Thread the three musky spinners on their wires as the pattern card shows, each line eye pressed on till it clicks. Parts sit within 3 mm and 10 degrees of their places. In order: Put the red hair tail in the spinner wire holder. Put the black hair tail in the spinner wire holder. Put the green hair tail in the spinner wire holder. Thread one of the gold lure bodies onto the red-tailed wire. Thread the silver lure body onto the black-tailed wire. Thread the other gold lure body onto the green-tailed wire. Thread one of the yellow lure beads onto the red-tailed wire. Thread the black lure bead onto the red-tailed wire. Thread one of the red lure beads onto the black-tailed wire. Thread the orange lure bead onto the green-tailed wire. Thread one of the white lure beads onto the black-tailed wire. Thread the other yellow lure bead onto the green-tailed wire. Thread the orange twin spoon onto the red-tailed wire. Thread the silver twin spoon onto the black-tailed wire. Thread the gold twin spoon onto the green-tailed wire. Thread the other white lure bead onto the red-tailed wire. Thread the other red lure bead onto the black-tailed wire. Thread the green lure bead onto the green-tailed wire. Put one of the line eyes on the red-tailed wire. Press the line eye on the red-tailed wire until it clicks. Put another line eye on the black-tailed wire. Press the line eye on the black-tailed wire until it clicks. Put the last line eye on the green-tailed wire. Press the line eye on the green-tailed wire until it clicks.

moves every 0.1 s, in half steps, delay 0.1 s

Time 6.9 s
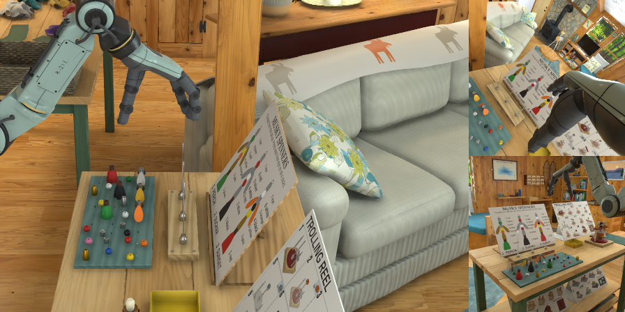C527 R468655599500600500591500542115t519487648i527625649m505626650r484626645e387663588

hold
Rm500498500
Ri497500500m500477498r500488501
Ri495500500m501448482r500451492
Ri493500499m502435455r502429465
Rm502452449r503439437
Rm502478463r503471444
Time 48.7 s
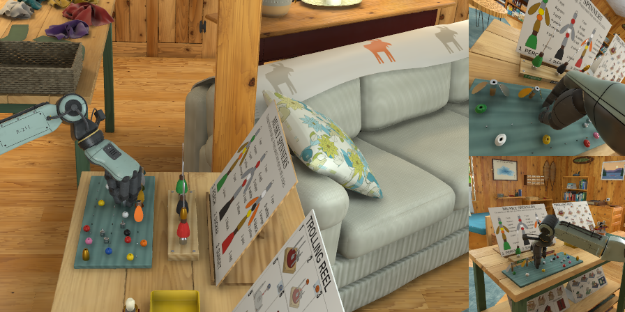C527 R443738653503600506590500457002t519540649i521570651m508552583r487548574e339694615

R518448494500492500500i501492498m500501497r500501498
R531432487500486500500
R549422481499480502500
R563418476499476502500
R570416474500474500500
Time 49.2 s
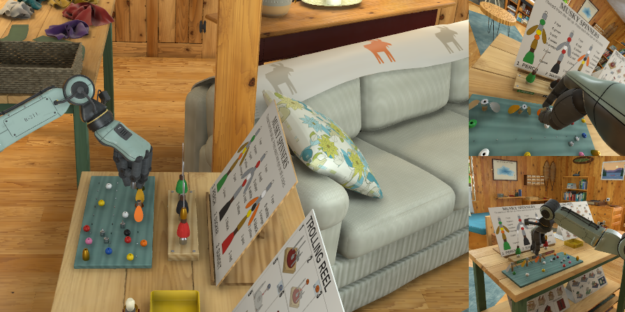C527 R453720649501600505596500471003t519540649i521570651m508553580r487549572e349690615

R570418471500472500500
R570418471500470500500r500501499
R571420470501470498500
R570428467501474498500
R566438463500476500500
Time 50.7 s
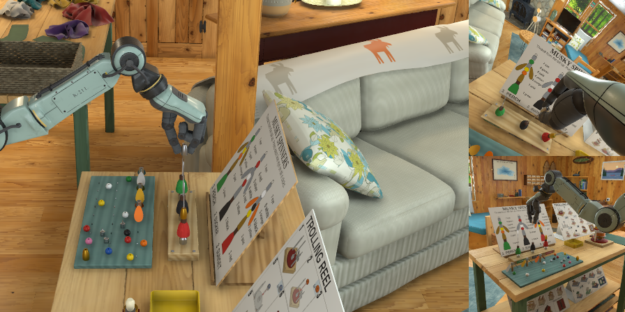C527 R481694635499600506600500507003t519540649i521570651m508553580r487550571e375674610

R502526501
R500524500
R500528500
R500544500
R500560500
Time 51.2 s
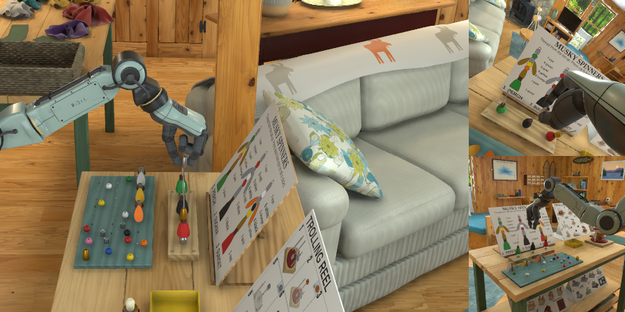C527 R481703636499600506600500507003t519540649i521570651m508553580r487550571e373676609

R500570500
R500572500t501506499i501495499
R500560500t500502500i500498500
R500540500t500500499i500501500
R500520500t500500499
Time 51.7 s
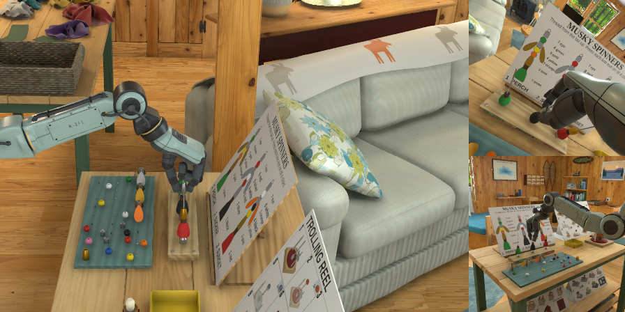C527 R481719636499600506600500507004t519538649i521570651m508553580r487550571e369679608

Rt500500499i500501500
Rt500499500i500501500
Rt500497500i499504499
Rt500493500i499508499m500500502r500499502
Rt500494500m500501504r500498505
Rt500498500i499504500m500501504r500499506
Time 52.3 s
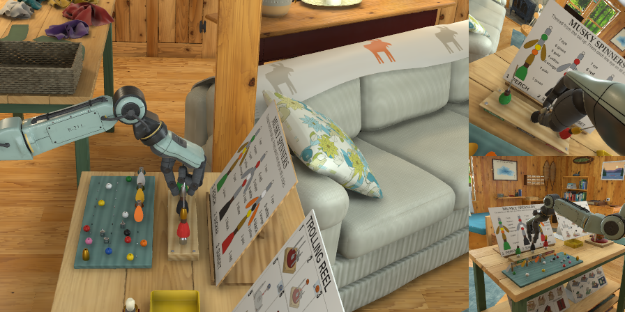C527 R481720636499600506600500507009t519535649i521574650m508553580r487550572e369680608

R500496500t501502500i500501500m500500503r500499506
R500482500m500500503
R500464500t500502500
R500440500m500500503r500500501
R500422500
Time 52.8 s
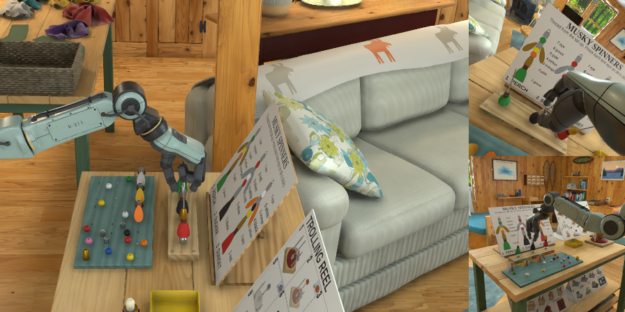C527 R481715636500600506600500507013t520534649i521578650m508554586r487548579e370679609

R500420500
R497434497m500499502
R488462483
R476488466
R456514449
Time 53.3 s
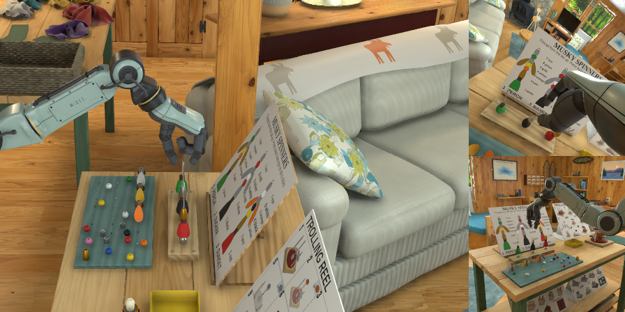C527 R479699633500600506600500507012t519535649i521578650m508553589r487548580e372678608

R440532441
R430542441
R427546444
R426546445
R426546445
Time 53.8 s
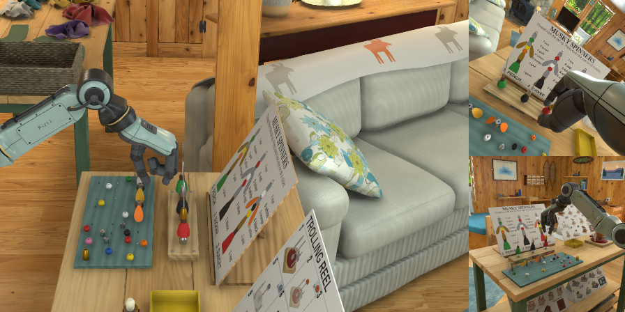C527 R462708618500600506600499507012t519535649i521578650m508553589r487548580e353690600

R426548445
R427548444
R427546444
R429546448
R438542455
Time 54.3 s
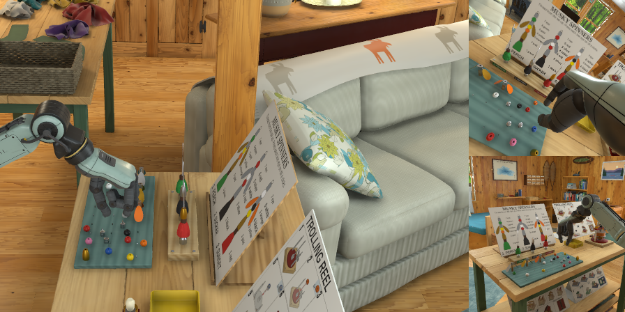C527 R442720603500600506600499507012t519535649i521578650m508553589r487548580e331698595

R447536460
R461526469
R474518479
R485510490
hold
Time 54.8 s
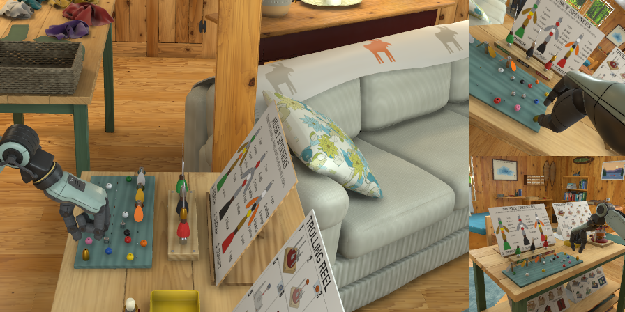C527 R430728594500600506600500507012t519535649i521578650m508553589r487548580e320700594

R500500500
hold
hold
hold
R502520501500498500500
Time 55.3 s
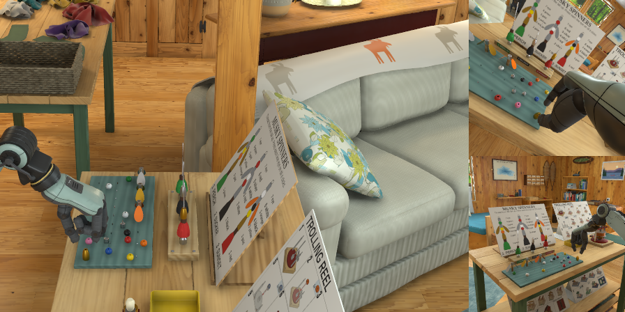C527 R430728594500600506600500507012t519535649i521578650m508553589r487548580e320700594

R502538501
R501542498
R501536498
R500526500
R499516502t500502500i500498500
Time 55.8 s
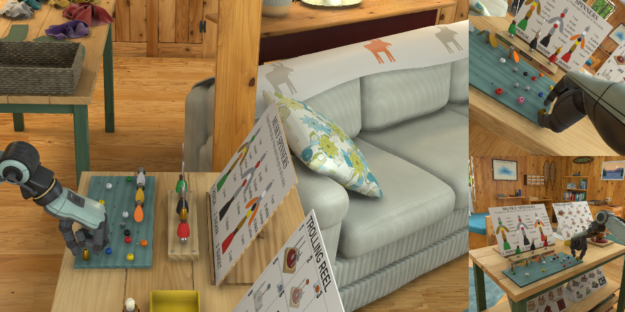C527 R430738594499600506600500508012t519535649i521578650m508553589r487548580e318700594

R499508502t500505500i500495500
R500506500i500495500
R500504500t500505500i501494500
Rt500505500i501494500
Ri501495500
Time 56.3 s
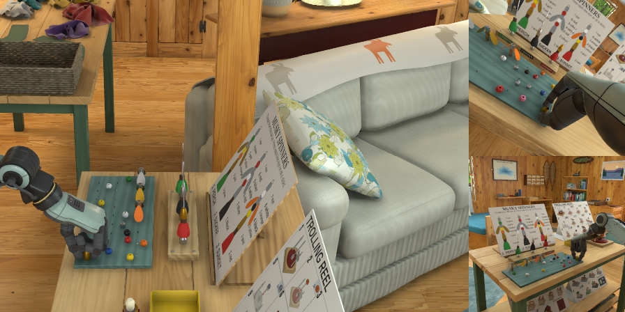C527 R430739594500600506600500508004t519539649i521573650m508553589r487548580e317700594

Rt500502499i500497499
Rt501505498i501495498m500500498r500500498
Rm500499496r500500496
R500498500t501507498i501494498
R502486501m500500496r500500496
